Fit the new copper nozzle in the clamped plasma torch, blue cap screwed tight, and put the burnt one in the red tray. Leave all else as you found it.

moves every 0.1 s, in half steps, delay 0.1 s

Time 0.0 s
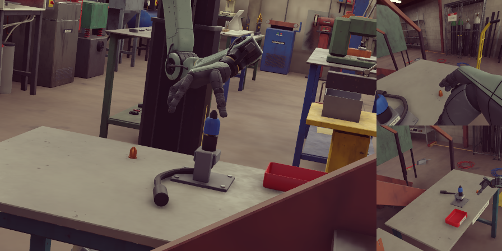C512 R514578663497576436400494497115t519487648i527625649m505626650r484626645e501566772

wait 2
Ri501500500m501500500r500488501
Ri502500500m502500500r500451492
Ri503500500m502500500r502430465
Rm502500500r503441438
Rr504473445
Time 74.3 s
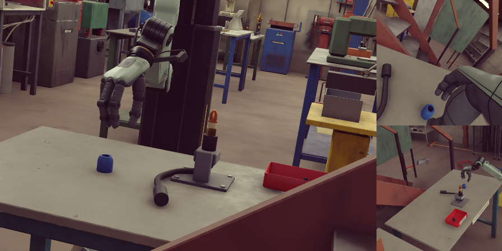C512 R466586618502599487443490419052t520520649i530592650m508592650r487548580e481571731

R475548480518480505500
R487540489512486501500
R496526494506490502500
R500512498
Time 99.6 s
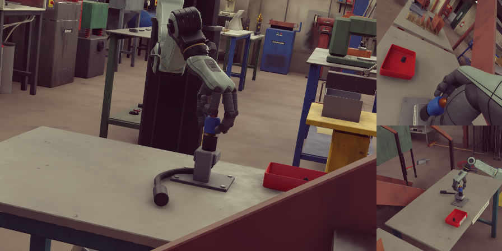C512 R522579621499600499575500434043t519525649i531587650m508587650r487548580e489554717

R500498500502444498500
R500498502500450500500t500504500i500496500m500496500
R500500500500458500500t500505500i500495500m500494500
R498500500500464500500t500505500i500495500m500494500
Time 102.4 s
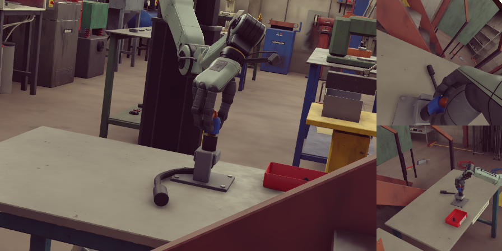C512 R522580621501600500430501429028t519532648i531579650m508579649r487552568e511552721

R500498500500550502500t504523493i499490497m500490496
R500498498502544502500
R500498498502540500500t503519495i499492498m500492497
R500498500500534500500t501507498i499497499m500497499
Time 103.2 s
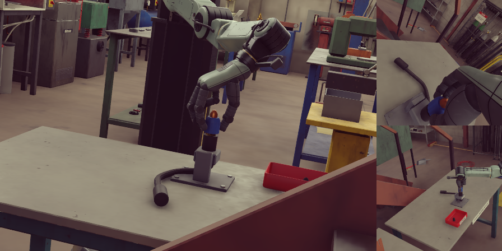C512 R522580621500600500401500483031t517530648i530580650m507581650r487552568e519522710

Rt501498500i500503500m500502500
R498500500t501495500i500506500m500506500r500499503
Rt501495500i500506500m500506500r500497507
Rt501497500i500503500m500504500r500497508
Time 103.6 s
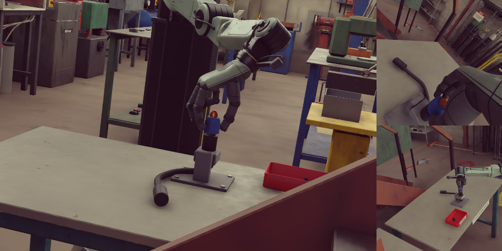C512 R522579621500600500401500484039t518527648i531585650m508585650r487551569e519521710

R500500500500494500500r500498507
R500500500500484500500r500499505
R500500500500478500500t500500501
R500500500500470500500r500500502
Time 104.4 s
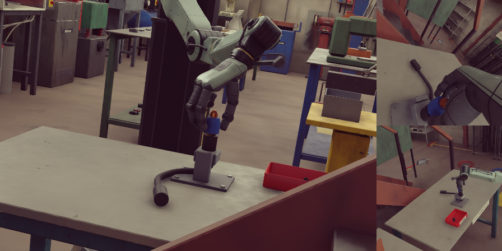C512 R522579621500600500413500450043t519525649i531587650m508588650r487548579e516542717

R498500500500438500500
R498502502500432500500
R500500500500426500500
R500500500500420500500
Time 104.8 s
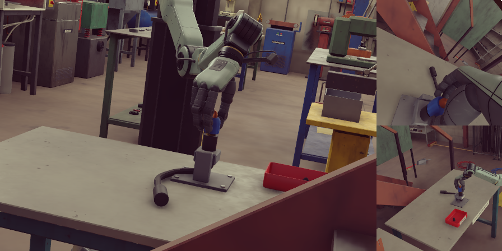C512 R522579621500600500447500415043t519525649i531587650m508588650r487548579e510555723

R498500500500420500500
R498502500500420498500
R500500500500420498500
R500500500500420498500
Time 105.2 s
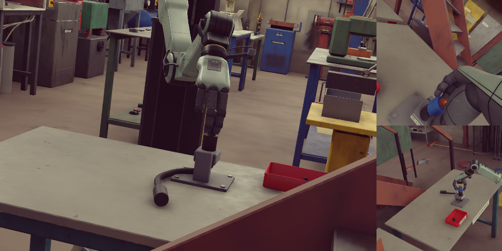C512 R522579621499600500506500400043t519525649i531587650m508588650r487548579e500562725

R500500500502422498500
R498500500502422498500
R498500498502422498500
R500500498502422498500
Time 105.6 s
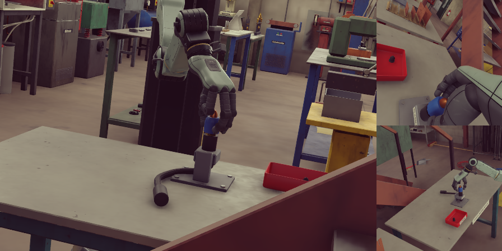C512 R522579621499600499561500421043t519525649i531587650m508588650r487548579e492559721

R500500500502430498500
R500500502502440498500
R500498500502446498500t500502500
R500498500502452500500t500505500i500497500m500496500
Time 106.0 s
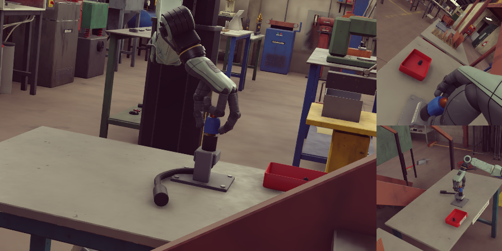C512 R522580621500600500592500461043t519525649i531587650m508588650r487548579e487546712

R498498500500460500500t500506500i500493500m500495500
R498500500500464500500t500506500i500496500
R500500500500472500500t500501500i500496500m500495500
R502498500500480500500i500496500m500495500
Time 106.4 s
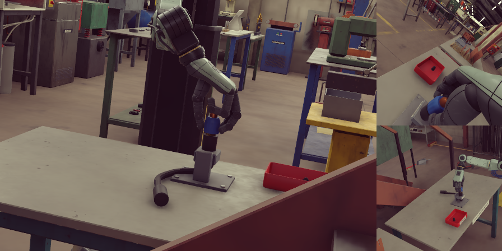C512 R522580621500600500600500490033t520530649i531582650m508583650r487548579e486530705

R500498500500496500500t500505499i500499500m500499500
R500498500500512500500t501522494i499493498m500494497r500500498
R498500500500526500500t503535488i498487496m500488494r500500496
R500500500500534500500t504536487i498485495m500486494
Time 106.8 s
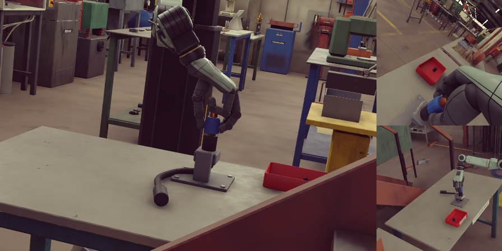C512 R522579621500600500599500489030t519531649i531580650m508581649r487548578e487527704

R502500500500536500500t504534488m499485494r500500496
R502498500500540500500t504533489r500500497
R502498500500550500500t504532489i498486496m499486495r500500497
R502500498500560500500t504530490i498487496m500487495r500501497
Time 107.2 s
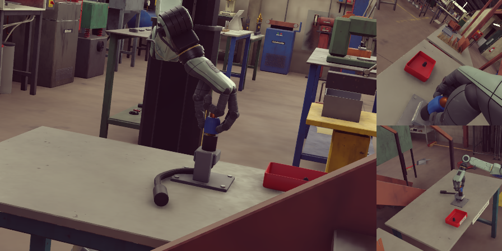C512 R522580621500600500592500461028t519533648i531580649m507580649r487548574e487542710

R502500498498568500500t504528491i498488497m500488496r500501497
R502500500498574500500t504526492i498489497m500489496r500501497
R502500498500578500500t504525493m500490497r500501497
R502500498500580500500t504524493i498490497
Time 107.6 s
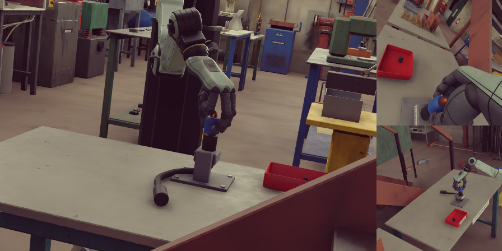C512 R522580621500600500560500420028t519532648i531580649m508580649r487549570e490557719

R502500498500582502500t504523494m500491497r500501498
R502500498500582502500r500502499
R502500498498582502500
R500500498498582502500
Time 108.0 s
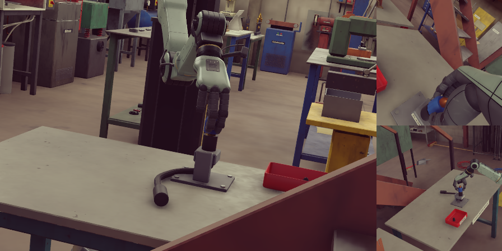C512 R522580621501600501503501400029t519532649i531580649m508580649r487551567e498562725

R500500498500582502500
R500500498500582502500
R500500498500582502500
R500500498500576502500
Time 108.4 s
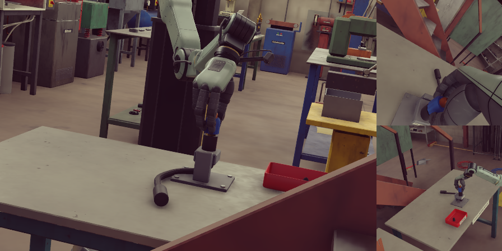C512 R522580621501600500445501417029t519532649i531580649m508580649r487552567e507558724

R500500498500568502500
R498498498500560502500
R498500498500550502500
R500500498500542502500
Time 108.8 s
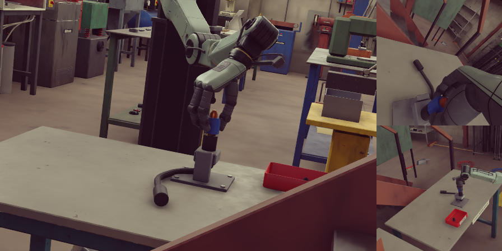C512 R523580621501600500412501453029t519532649i531580649m508580649r487552567e515544718

R498500498500538502500t503516496i499494499m500494498
R498500500500534500500t501505499i500498499m500498499
R498500500500528500500t500499500i500501500m500501500
R498498500500520500500
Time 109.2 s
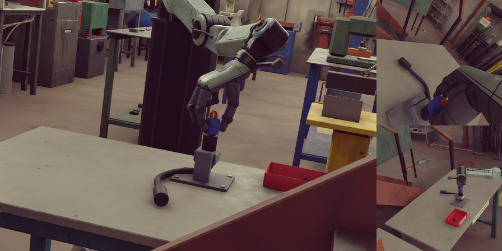C512 R523580621500600500402500478030t518531649i531580649m508581649r487552567e518529712

Rt501500500i500501500m500501500
Rt501500500i500501500m500501500
R500500500t501497500i500504500m500503500
Rt501494499i500506500m500505500r500498504
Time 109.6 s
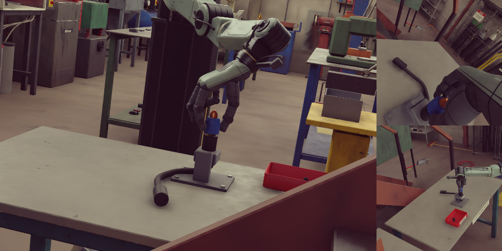C512 R522580621500600500401500484034t518529649i531582649m508582649r487552567e519522710

Rr500499506
Rt501498500r500499506
R500500500500492500500r500499506
R500500500500482500500r500498505
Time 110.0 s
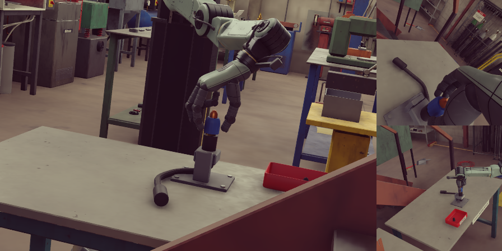C512 R522579621500600500401500483044t519524648i531587649m508587649r487550574e519522710

R500502500500476500500r500498505
R500500500500470500500i500500501
R500500502500464500500
R498500502500460500500
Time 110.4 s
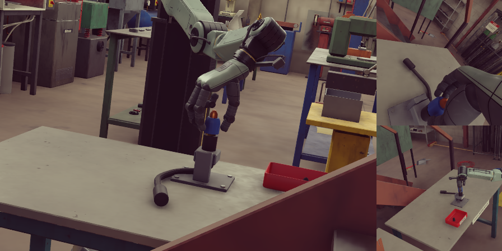C512 R522580621500600500407500463043t520525649i531588650m508587649r487548579e517535714

R498500500500454500500
R500500500500444500500
R500502500500436500500
R498502500500430500500
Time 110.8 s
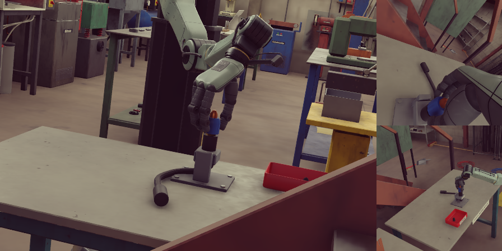C512 R523580621500600500428500431043t520525649i531587650m508587649r487548579e513549720

R498500500500424500500
R500500500500420500500
R500500500500420498500
R498500500500420498500
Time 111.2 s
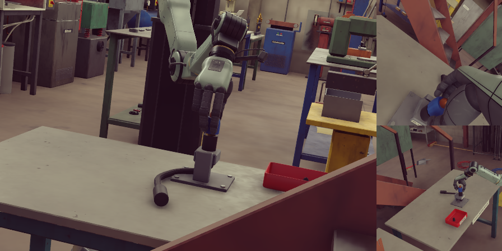C512 R522580621499600500478500402043t520525649i531587650m508587649r487548579e505560725

R498500500500420498500
R498502500500422498500
R500500500502422498500
R500500500502422498500
